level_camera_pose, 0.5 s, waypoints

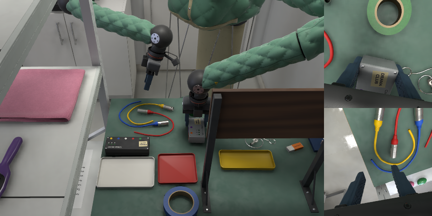R -70 821 998, -29 94 -18, 1 -18 -98, 50. L 124 900 849, 0 100 1, 100 0 -5, 60. Camera 924, -1 69 72, 100 1 0
R482705499471594482501482402050 L531725462500600501600500495060

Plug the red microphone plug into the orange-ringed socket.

R484705494463592490496488401050 L534708456499600507598503478050
